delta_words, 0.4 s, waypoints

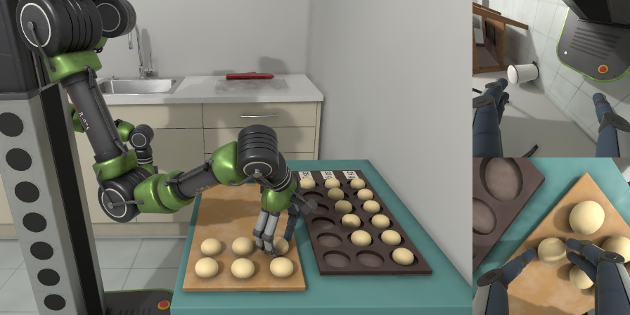R 81 466 675, 0 100 0, -68 0 -74, 47, tips 0 -32 145, 12 31 146, -12 32 147. L -308 638 1163, 20 76 -62, -24 65 72, 126, tips 0 75 145, 12 -74 147, -12 -74 147. Base. Camera 1351, -1 38 93, 100 2 0

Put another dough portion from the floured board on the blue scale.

R right 0 close 13t500504500i500492500m500494500 L right 0 B500500500
